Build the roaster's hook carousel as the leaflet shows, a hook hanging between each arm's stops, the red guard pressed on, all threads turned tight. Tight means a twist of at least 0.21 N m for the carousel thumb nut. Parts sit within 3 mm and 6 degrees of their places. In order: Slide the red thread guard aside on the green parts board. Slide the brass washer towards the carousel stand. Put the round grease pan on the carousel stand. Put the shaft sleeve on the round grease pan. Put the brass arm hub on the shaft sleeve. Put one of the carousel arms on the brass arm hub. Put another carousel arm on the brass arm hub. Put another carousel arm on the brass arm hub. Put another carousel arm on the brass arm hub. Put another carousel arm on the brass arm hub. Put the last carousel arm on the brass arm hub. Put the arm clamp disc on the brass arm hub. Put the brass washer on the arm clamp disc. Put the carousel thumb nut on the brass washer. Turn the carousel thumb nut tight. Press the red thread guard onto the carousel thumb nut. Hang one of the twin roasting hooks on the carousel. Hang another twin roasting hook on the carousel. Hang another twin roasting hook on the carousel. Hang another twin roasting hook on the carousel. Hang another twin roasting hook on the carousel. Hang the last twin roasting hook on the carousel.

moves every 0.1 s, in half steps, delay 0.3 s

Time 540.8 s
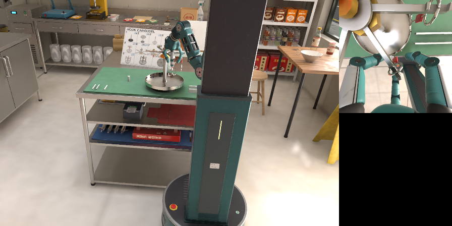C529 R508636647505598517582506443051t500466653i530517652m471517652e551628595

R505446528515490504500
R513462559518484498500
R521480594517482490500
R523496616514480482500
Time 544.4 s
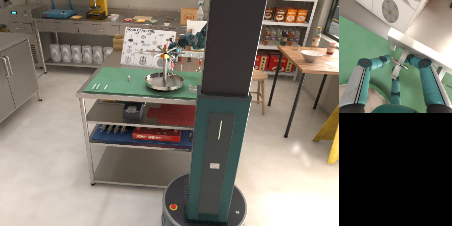C529 R509661732486588545598519494025t500480653i518510652m481511652e550600642

Rt500509496i489493494m511493494
R498500500t500500501i500500501m500500501
Rt500498501i502501501m498501501
Rt500502499i497498499m503498499
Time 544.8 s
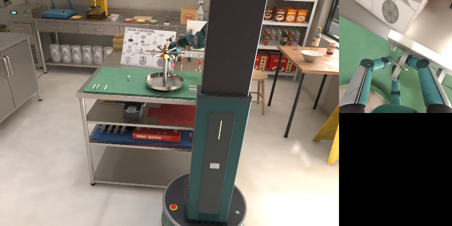C529 R508661732486588545598519494012t500486651i512507651m488507651e550599643

Rt500509496i490494495m511494495
Rt500509496i489494494m511494494
hold
hold
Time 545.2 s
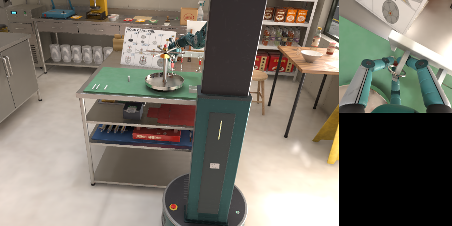C529 R508662732486588545598519494010t500486651i511507651m488507651e550599643

hold
R502498500
R502488498m509495495
R500478496498500500500
R498480484492500501500
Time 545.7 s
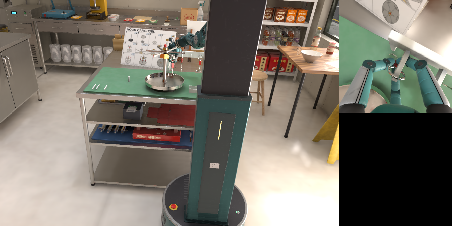C529 R508662732486588545598519494005t500490650i509505650m491505650e550599643

R499488472484500502500
R498490462478500500500
R497486460474500501500
R498484462474500501500
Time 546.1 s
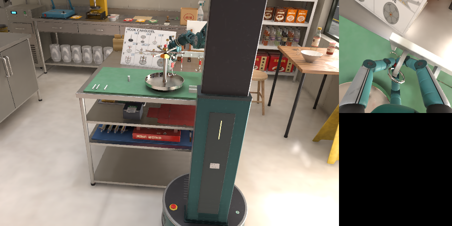C529 R508658731486589543598519493004t500490650i509505650m491505650e550600641

R499482470478500500500
R498488482486500502500
R499496494t500504498
Rm509496495
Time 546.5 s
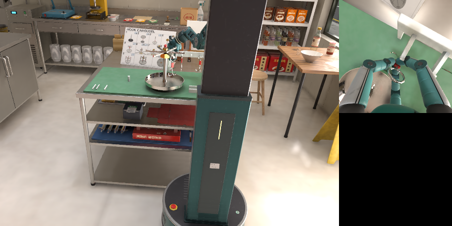C529 R508656722485595526598518490004t500490650i509505650m491505650e551601641

Ri491496495m510496495
R502496498500502500500i491496495m510496495
R515478490494508499500i491496495m510496495
R530456482488518497500i491496495m510496495
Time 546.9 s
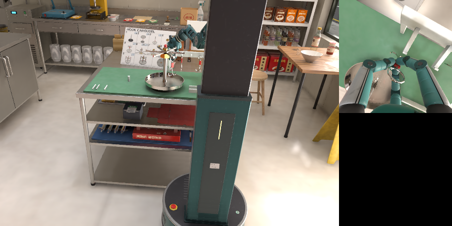C529 R507654719484597520598518489004t500490650i509505650m491505650e551600642

R545438467487528495500i491496495m510496495
R546432448487534493500i491496495m510496494
R532442444491538493500i491496495m510496494
R510460449496538496500i491496495m510496494
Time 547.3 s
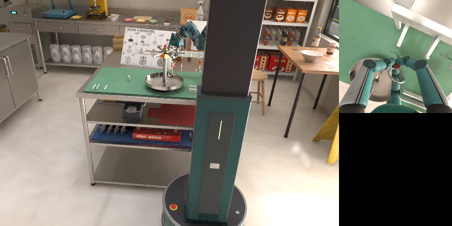C529 R511649717486598517597517481004t500490650i509505650m491505650e552602640

R491480457498524498500i491496495m510496495
R482494466i490496495m510496495
R486500479i490496495m510496494
Ri491496495m510496494
